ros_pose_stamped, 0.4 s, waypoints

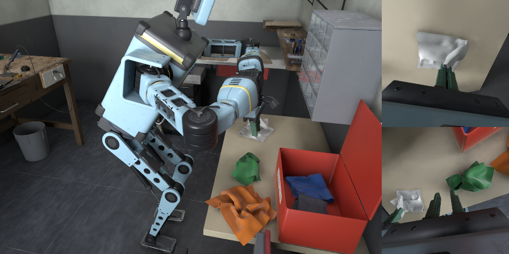R 468 -190 141, 19 10 -98, -25 -96 -15, 24. L 470 51 76, 27 11 -96, 32 93 19, 2. Base. Camera 430 -1146 672, -19 85 -49, 97 22 0
right_pose: {position: {x: 0.4676, y: -0.1903, z: 0.1410}, orientation: {x: -0.985, y: 0.135, z: -0.089, w: 0.062}}
right_gripper: {position: 0.0238}
left_pose: {position: {x: 0.4697, y: 0.0511, z: 0.0762}, orientation: {x: 0.173, y: 0.974, z: 0.076, w: 0.123}}
left_gripper: {position: 0.0021}
base: {forward: 0.0000, left: 0.0000, turn_left: 0.000}

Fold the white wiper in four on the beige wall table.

right_pose: {position: {x: 0.4676, y: -0.1902, z: 0.1418}, orientation: {x: -0.984, y: 0.135, z: -0.093, w: 0.064}}
left_pose: {position: {x: 0.4608, y: 0.0282, z: 0.0706}, orientation: {x: 0.169, y: 0.971, z: 0.106, w: 0.129}}
left_gripper: {position: 0.0000}
base: {forward: -0.0002, left: 0.0000, turn_left: 0.000}
